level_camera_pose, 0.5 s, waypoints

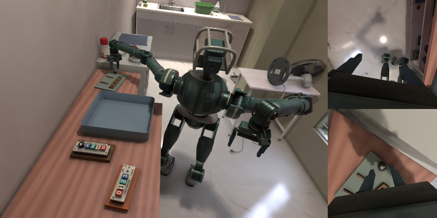R -326 772 1462, 0 100 0, 73 0 68, 43. L 410 585 519, 0 100 0, -93 0 38, 110. Base. Camera 1630, 7 62 78, 99 -12 0
R419693615500600500573500568043 L602646380500600500407500538110 B500500500

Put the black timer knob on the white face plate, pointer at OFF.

R418700615
